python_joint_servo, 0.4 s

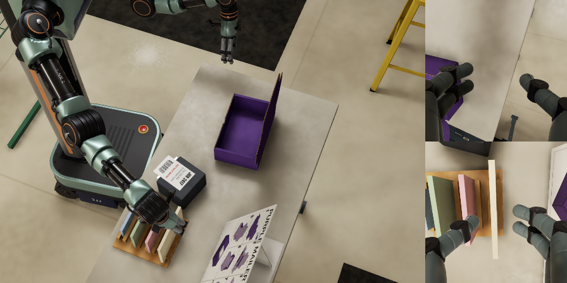R joints 54 42 35 35 -101 -24, 548 -588 153, 3 22 -97, 99 -13 0, 40, tips 0 -29 146, 12 28 147, -12 28 147. L joints 28 -9 87 11 -107 -84, 570 106 108, 10 -32 -94, 4 95 -31, 56, tips 0 37 146, 12 -35 147, -12 -35 147. Torso joints 763. Base. Camera 886 -1204 1767, -15 49 -86, 97 24 -3
right.servo_j([0.942, 0.737, 0.613, 0.618, -1.771, -0.421])
right.gripper.move(0.040)
right.move_thumb(0.000, -0.029, 0.146)
right.move_index(0.012, 0.028, 0.147)
right.move_middle(-0.012, 0.028, 0.147)
left.servo_j([0.482, -0.153, 1.520, 0.189, -1.871, -1.460])
left.gripper.move(0.056)
left.move_thumb(0.000, 0.037, 0.146)
left.move_index(0.012, -0.035, 0.147)
left.move_middle(-0.012, -0.035, 0.147)
torso.move(0.763)
base.move(0.000, 0.000, 0.000)

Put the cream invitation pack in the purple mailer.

right.servo_j([0.981, 0.732, 0.547, 0.575, -1.737, -0.451])
right.move_thumb(0.000, -0.030, 0.146)
right.move_middle(-0.012, 0.029, 0.147)
left.gripper.move(0.055)
left.move_index(0.012, -0.036, 0.147)
